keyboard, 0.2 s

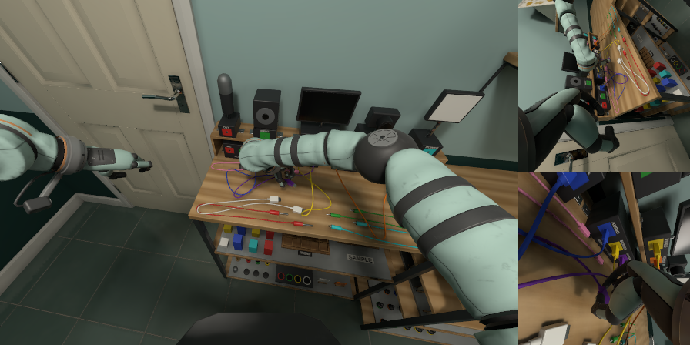R 102 511 400, 33 90 -28, 64 0 77, 5, tips 15 28 90, 15 52 91, 6 37 53. L -290 338 294, -16 90 40, -93 0 -37, 15, tips 14 -20 90, 14 -59 92, 5 -37 62. Base. Head 0 41. Camera 1365, 0 75 66, 100 0 0

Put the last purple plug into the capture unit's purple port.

R> d9 r24 s12 q8 x5 thumb -1 -1 0
